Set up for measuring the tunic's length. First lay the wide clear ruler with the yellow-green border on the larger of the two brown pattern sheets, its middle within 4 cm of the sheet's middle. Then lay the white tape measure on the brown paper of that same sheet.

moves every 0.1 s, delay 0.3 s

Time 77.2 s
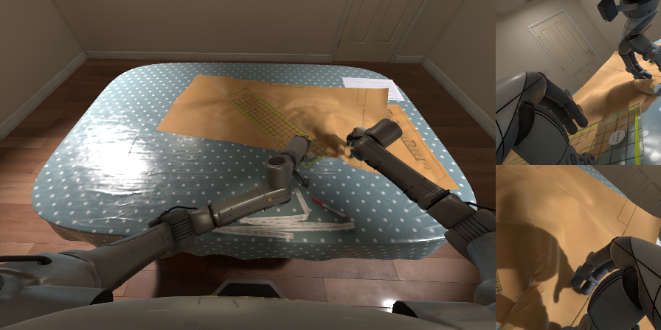C554 R615666391503600502526498597049t513518634i525583635m506583635r490543571e628611279 L557653378530583547455555430032t515473634i525425635m507425635r489456571e454634294

L466500526489503510500
Rt499496501 L466500526489503510500
L466500527488503510500
L466500527488503509500
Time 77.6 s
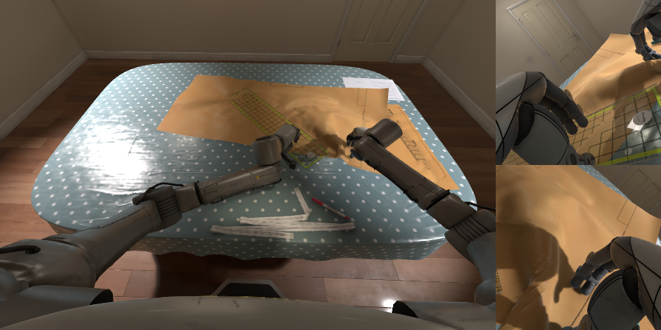C554 R615666391503600502526498597049t513517634i525583635m506583635r490543571e628611279 L545651386522591534447541425032t515473634i525425635m507425635r489456571e444624308

L466501526489503509500
Rt499496500 L467502525491502508500e494468521
Rt499497500 L470503522493502506500e496473517
L474505518495501504500
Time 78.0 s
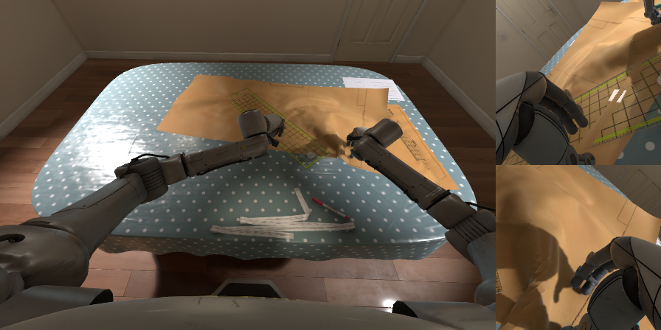C554 R615666391503600502526498597049t513518634i525583635m506583635r490543571e628611279 L529653399508598516438517423032t515473634i525425635m507425635r489456571e435607323

L478507514
L484506510499500501500
L490504505
L496501502
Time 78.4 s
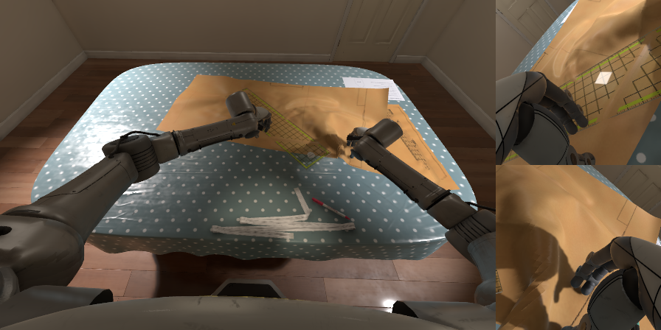C554 R615666391503600502526498597049t513518634i525583635m506583635r490543571e628611279 L517655407500600507436505424032t515473634i525425635m507425635r489456571e433599327

Rt500498500 L498500500
hold
hold
L499504499
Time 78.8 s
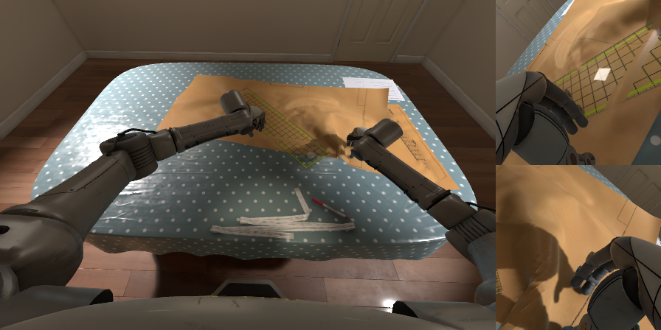C554 R615666391503600502526498597049t513518634i525583635m506583635r490543571e628611279 L513657410499600506436504424032t515473634i525425635m507425635r489456571e433598327

Rt500498501 L500509499
L500515499
L500517499
L499514499
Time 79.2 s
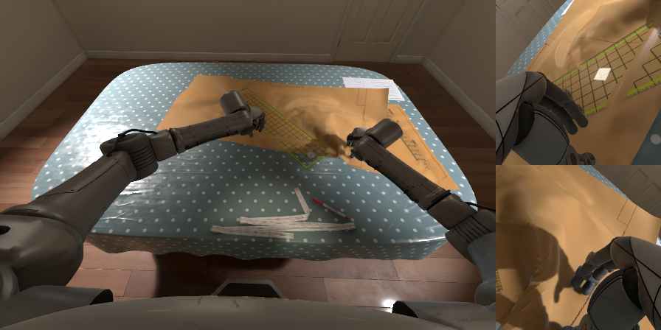C554 R615666391503600502526498597049t513518634i525583635m506583635r490543571e628611279 L513658410499600506436504424032t515473634i525425635m507425635r489456571e433599327

L499510499
L499507498
Rt500498500 L498505498
L497503497
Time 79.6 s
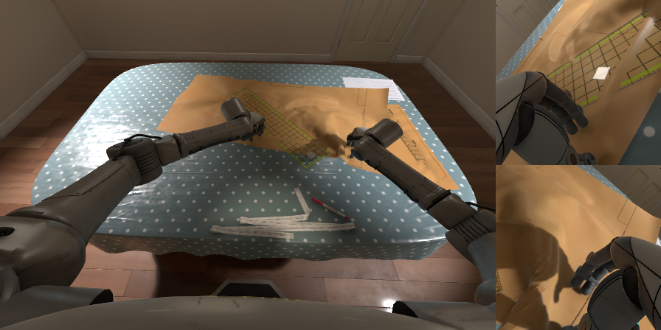C554 R615666391503600502526498597048t513518634i525583635m506583635r490543571e628611279 L513665410499600506436504424032t515473634i525425635m507425635r489456571e435602326

R499504499 L496503495
Rt500498500 L495503493500499500500
L493503492500498500500t499504501
R499503500501499499500 L492502491500498499500t499506502
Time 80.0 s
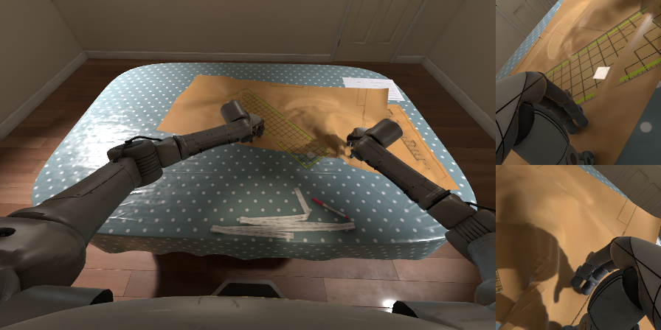C554 R615666391503600502526498597048t513518634i525583635m506583635r490543571e628611279 L513666409499600506435504424030t515471633i525425635m507425635r489456571e435602326

Rt500500501 L492502491500498499500t499507502
R500503500 L492503490500498500500t499508502
L492503490
R500504500501499500500t500502500 L491503490500498500500t499508501
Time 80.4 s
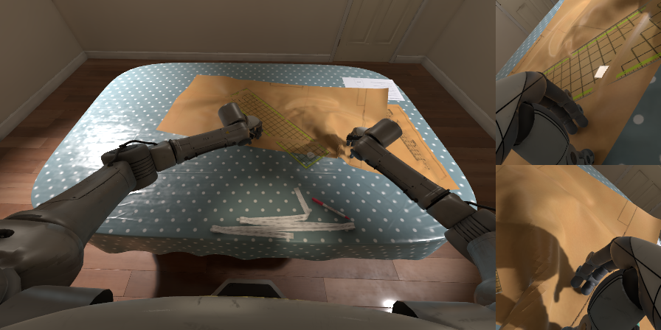C554 R615666391504600502525498597050t513517634i525583635m506583635r490543571e628611279 L510666407500600506437505422028t515470633i525425635m507425635r489456571e431604324

R500504501 L491504491500498500500t498509501
Rt501503500 L492504491499498500500
R500504500t501505499 L492504491499498500500t499508501
R500504500 L492504490500498500500t498509501
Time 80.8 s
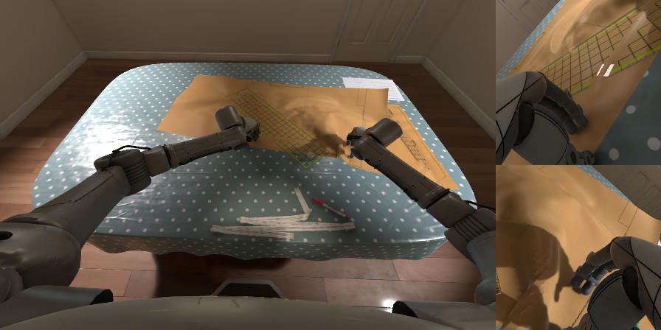C554 R615666392503600502524498597051t513515635i525583635m506583635r490543571e628610280 L507666403499600507440505420031t515472634i525425635m507425635r489456571e426607321

R500504501501499500500t501506499 L491504491500498500500
Rt501507500 L492504491500498500500e491503495
R500503501501499499500t501509500 L492504490500498500500
R500503501t502510500 L492504490500498500500
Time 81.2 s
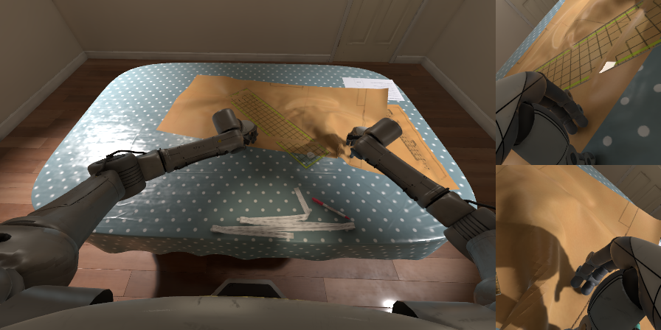C554 R615666393503600501523498597052t513514634i525583635m506583635r490543571e628610281 L504666399499600506442504419032t515473634i525425635m507425635r489456571e423609319

R500503501 L492504491500498500500
R500503501t502510499 L492504491500498500500
R500503501501499500500t502510499 L491504490500498500500
R500503501t502510499 L491504490500498500500
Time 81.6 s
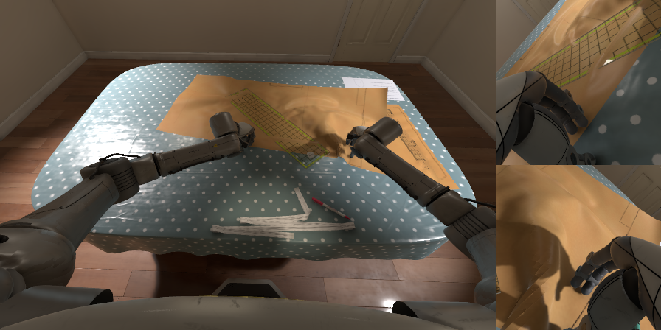C554 R615666393504600501522498597051t513516634i525583635m506583635r490543571e628610281 L502666396499600506444504417033t515474634i525425635m507425635r489456571e420609318

R499503501 L492504491500498500500
R499503501 L492504491500498500500
R499503501t501507500 L492504491
L493504492500499500500
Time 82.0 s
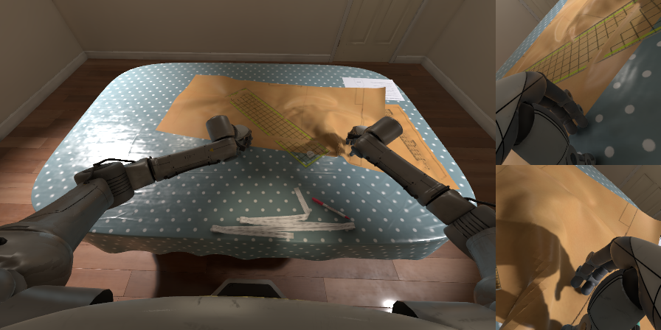C554 R615666393503600501522498598047t514520634i525583635m506583635r490543571e628610281 L499666393499600506446505416033t515474634i525425635m507425635r489456571e416611315

R499503500501499500500t501506500 L495504495
L496504497500499500500
Lt499506501
Rt501505500
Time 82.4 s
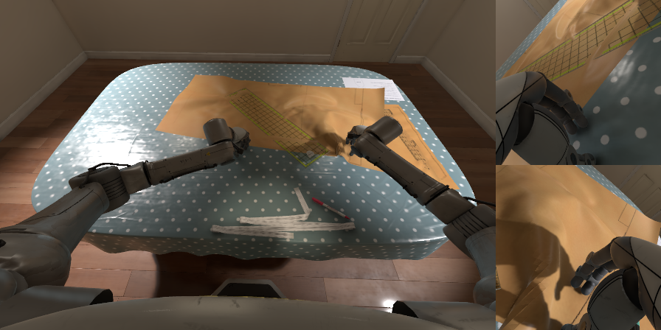C554 R615666394503600501521498598046t514520634i525583635m506583635r490543571e628609282 L497666390499600506448505415033t515474634i525425635m507425635r489456571e413612313

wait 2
L498502499
L498499499t498509501i500498500m500498500
Rt501504499 L499494499t498513501i500494500m500494500
L500487500500500500500t498515500i500491500m500491500
L501481503499501500500t499507499i500489500m500490500
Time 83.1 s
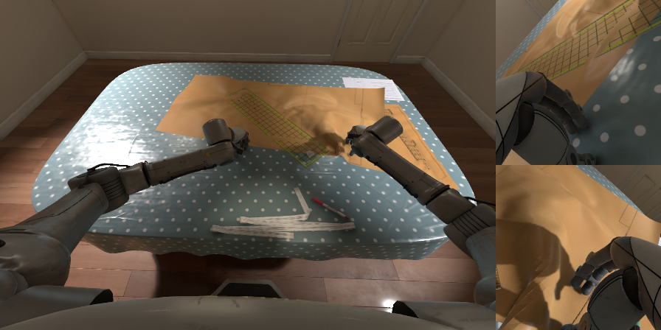C554 R615666394503600501521498598047t513520634i525583635m506583635r490543571e628609282 L497666390499600506448504414034t514475634i525425635m507425635r489456571e413612313

Rt501504500 L502479507498502501500t499504499i500489500m500489500
R499503500 L504484515496505502500
L506491523494507503500
L508496529492508503500
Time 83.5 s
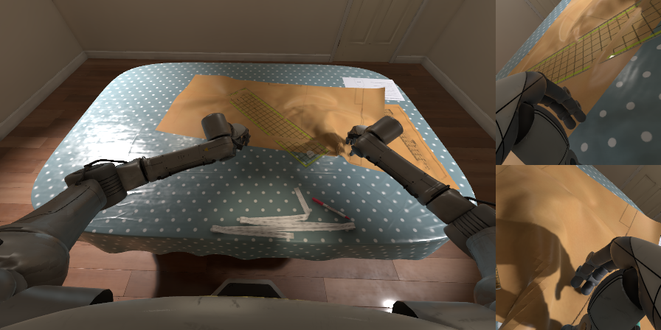C554 R615666394503600501521498598047t513519634i525583635m506583635r490543571e628609282 L497660390498600505448503415058t512489635i525415635m507415635r489456571e412610314

L509498530492509503500
L508500526494508502500
L506504519495506502500
L503510510
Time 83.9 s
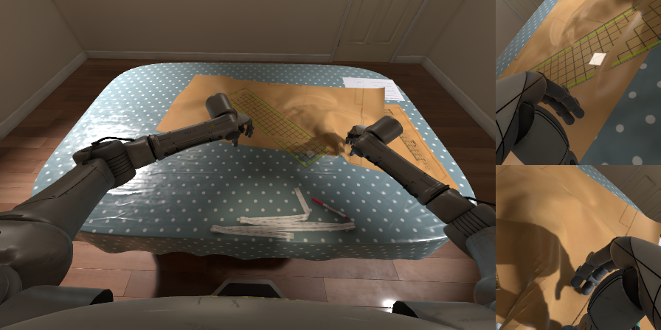C554 R615666394503600501521498598048t513519634i525583635m506583635r490543571e628609282 L500657400494600495439493421065t512490634i525409635m507409635r489456571e419601323

L501514504e513500502
L499514500
L499510499
L499508498500500500500
